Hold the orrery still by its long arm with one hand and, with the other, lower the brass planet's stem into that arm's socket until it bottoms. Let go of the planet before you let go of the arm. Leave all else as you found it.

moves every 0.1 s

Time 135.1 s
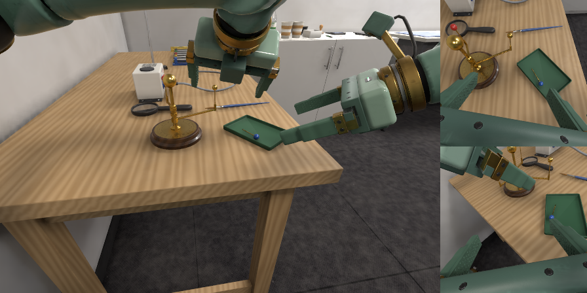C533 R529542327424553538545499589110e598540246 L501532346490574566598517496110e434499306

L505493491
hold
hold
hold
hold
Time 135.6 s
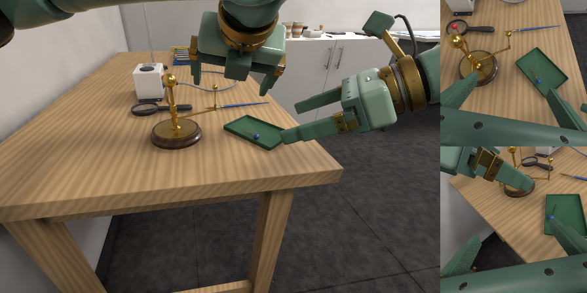C533 R529541327424553538545499589110e598540246 L502531344491574566599517496110e435498305

hold
hold
hold
hold
hold
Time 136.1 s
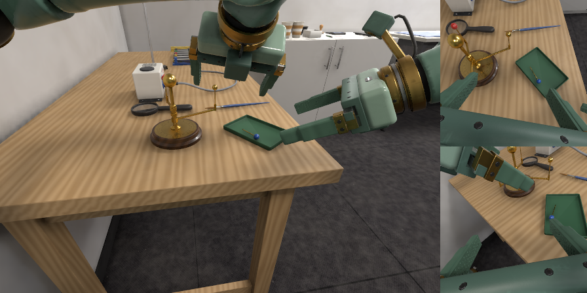C533 R529541327424553538545499589110e598540246 L502531344491574566599517495110e435498305

done
